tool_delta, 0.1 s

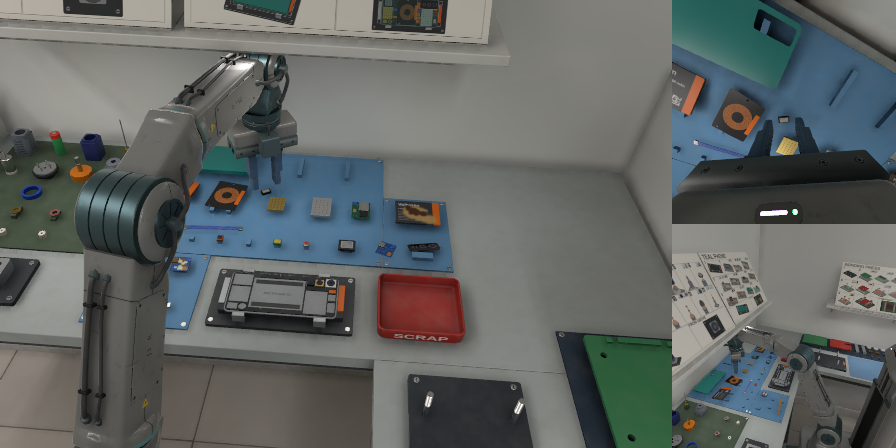R -110 633 810, 0 100 -1, 90 0 44, 31. Base. Camera 666, 2 67 74, 100 -3 0

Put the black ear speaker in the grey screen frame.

R500500506499501500493 B500500500
